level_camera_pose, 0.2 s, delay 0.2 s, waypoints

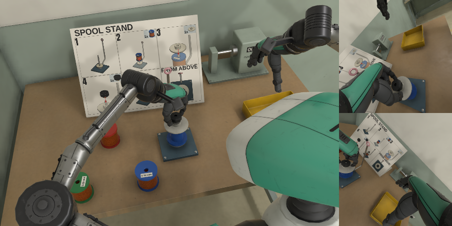R 226 544 656, 0 100 0, -40 0 92, 96, tips 15 -12 123, 21 106 124, 4 106 125, -13 107 122, -28 104 102. L -13 664 626, 1 100 0, -64 1 -76, 22, tips 15 -21 124, 15 -72 126, 6 -44 74, -10 -41 66, -21 -39 59. Base. Camera 795, -3 72 69, 100 5 0
R556636414500600500460500592096t500500500i500500500m500500500r500500500l500500500 L497666407501600500436501424022t500500500i500500500m500500500r500500500l500500500 B500500500

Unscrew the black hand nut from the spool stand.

L497666406501600500436500423000t501485497i502518496m500500497r500500497l501500497
